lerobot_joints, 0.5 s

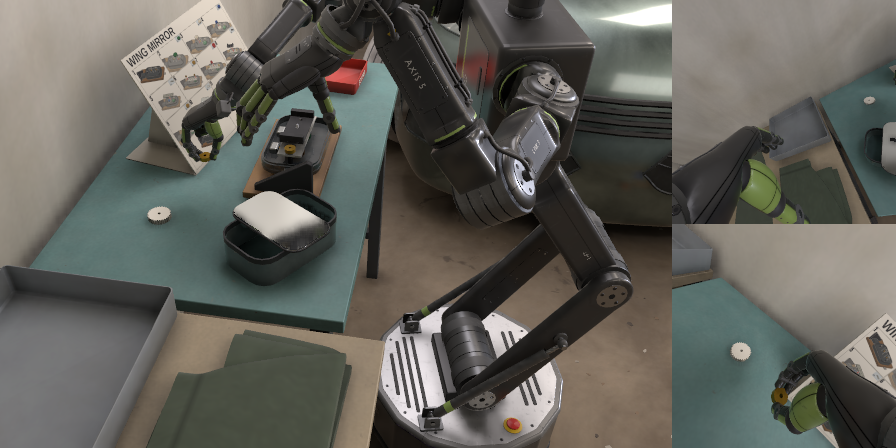R joints 97 13 -115 70 -113 61 -97, 641 -72 931, -2 0 -100, 97 -24 -2, 16, tips 15 31 124, 24 62 125, 7 62 125, -10 43 56, -22 42 51. L joints 103 62 -50 91 79 -109 24, 459 384 1272, 0 0 -100, -100 0 0, 96, tips 15 12 123, 21 -106 124, 4 -106 125, -13 -107 122, -28 -104 102. Torso joints 430. Base. Camera 467 1227 1791, -7 -77 -63, -100 8 1
{"right_j1.pos": 97.4, "right_j2.pos": 13.0, "right_j3.pos": -115.1, "right_j4.pos": 69.9, "right_j5.pos": -112.7, "right_j6.pos": 61.2, "right_j7.pos": -97.4, "right_grip.pos": 17, "right_thumb_x.pos": 14.8, "right_thumb_y.pos": 30.9, "right_thumb_z.pos": 123.9, "right_index_x.pos": 23.8, "right_index_y.pos": 62.3, "right_index_z.pos": 125.1, "right_middle_x.pos": 6.6, "right_middle_y.pos": 62.3, "right_middle_z.pos": 125.2, "right_ring_x.pos": -10.2, "right_ring_y.pos": 42.8, "right_ring_z.pos": 56.1, "right_little_x.pos": -21.9, "right_little_y.pos": 41.8, "right_little_z.pos": 50.6, "left_j1.pos": 103.4, "left_j2.pos": 61.8, "left_j3.pos": -50.1, "left_j4.pos": 91.5, "left_j5.pos": 78.9, "left_j6.pos": -108.8, "left_j7.pos": 24.1, "left_grip.pos": 100, "left_thumb_x.pos": 15.1, "left_thumb_y.pos": 12.0, "left_thumb_z.pos": 123.1, "left_index_x.pos": 21.1, "left_index_y.pos": -105.7, "left_index_z.pos": 124.2, "left_middle_x.pos": 4.0, "left_middle_y.pos": -106.2, "left_middle_z.pos": 125.3, "left_ring_x.pos": -12.5, "left_ring_y.pos": -106.9, "left_ring_z.pos": 121.5, "left_little_x.pos": -28.1, "left_little_y.pos": -104.4, "left_little_z.pos": 102.2, "t1.pos": 430.3, "forward.pos": 0.0, "left.pos": 0.0, "turn_left.pos": 0.0}

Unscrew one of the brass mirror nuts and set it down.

{"right_j1.pos": 88.9, "right_j2.pos": 9.3, "right_j3.pos": -117.9, "right_j4.pos": 62.3, "right_j5.pos": -118.3, "right_j6.pos": 55.6, "right_j7.pos": -93.7, "right_grip.pos": 2, "right_thumb_x.pos": 16.9, "right_thumb_y.pos": 52.2, "right_thumb_z.pos": 117.0, "right_index_x.pos": 22.1, "right_index_y.pos": 51.8, "right_index_z.pos": 121.9, "right_middle_x.pos": 5.6, "right_middle_y.pos": 51.9, "right_middle_z.pos": 120.7, "right_ring_x.pos": -10.5, "right_ring_y.pos": 42.3, "right_ring_z.pos": 55.9, "right_little_x.pos": -21.4, "right_little_y.pos": 41.4, "right_little_z.pos": 50.9, "left_j1.pos": 103.4, "left_j2.pos": 61.8, "left_j3.pos": -50.1, "left_j4.pos": 91.5, "left_j5.pos": 79.0, "left_j6.pos": -108.8, "left_j7.pos": 24.1, "left_grip.pos": 100, "left_thumb_x.pos": 15.1, "left_thumb_y.pos": 12.0, "left_thumb_z.pos": 123.1, "left_index_x.pos": 21.1, "left_index_y.pos": -105.7, "left_index_z.pos": 124.2, "left_middle_x.pos": 4.0, "left_middle_y.pos": -106.2, "left_middle_z.pos": 125.3, "left_ring_x.pos": -12.5, "left_ring_y.pos": -106.9, "left_ring_z.pos": 121.5, "left_little_x.pos": -28.1, "left_little_y.pos": -104.4, "left_little_z.pos": 102.2, "t1.pos": 430.4, "forward.pos": 0.0, "left.pos": 0.0, "turn_left.pos": 0.0}
